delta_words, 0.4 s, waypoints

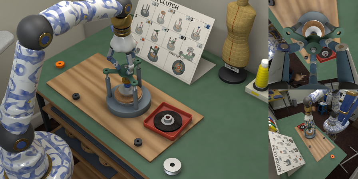R -80 888 1144, 0 100 1, 99 0 -11, 36, tips 0 -25 146, 22 13 146, -24 14 146. Base. Camera 1872, -4 66 75, 100 5 0

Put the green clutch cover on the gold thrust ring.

R down 10 tipaway 0 close 15t500511495i485492493m516491493 B500500500
